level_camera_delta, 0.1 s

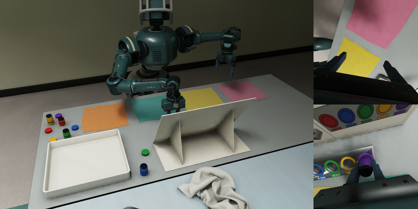R 67 745 1052, 0 100 0, -95 0 -30, 33. L 395 637 1385, 0 100 1, 52 1 -85, 110. Base. Camera 807, -1 53 85, 100 2 0

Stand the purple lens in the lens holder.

R500509500500500500467 L500500500 B500500500
